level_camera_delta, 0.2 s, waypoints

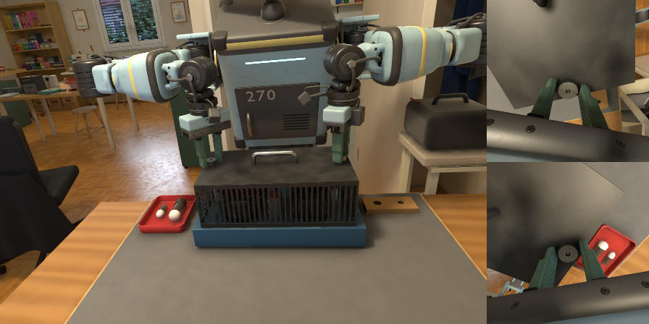R -109 304 707, 0 100 0, -81 0 -59, 34. L 201 303 673, 0 100 0, 57 0 82, 34. Base. Camera 691, -4 41 91, 100 9 0

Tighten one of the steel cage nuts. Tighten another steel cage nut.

R500499499500510500466 L500500500500510500466 B501500500
